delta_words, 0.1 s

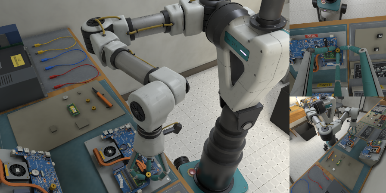R 10 650 367, 0 100 0, -8 0 -100, 20, tips 0 -16 199, 14 8 199, -14 8 199. Base. Camera 694, 0 68 74, 100 0 0

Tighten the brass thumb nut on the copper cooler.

R down 1 ccw 40 open 1t500500500i500500500m500500500 B500500500
